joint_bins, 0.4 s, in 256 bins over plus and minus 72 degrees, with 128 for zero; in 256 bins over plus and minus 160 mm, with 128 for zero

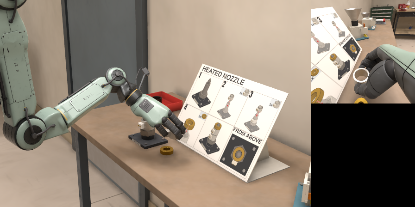R joints 5 -3 113 -44 -83 110, 544 -194 953, 59 -18 -79, -29 -96 0, 38, tips 20 27 148, 31 84 150, 8 85 150, -13 49 71. Torso joints 735. Camera -535 -1095 1561, 69 63 -34, 67 -74 -1

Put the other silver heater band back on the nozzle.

113 128 144 133 120 112 52 128 128 128 128 128 128 128 128 128 128 129 126 128
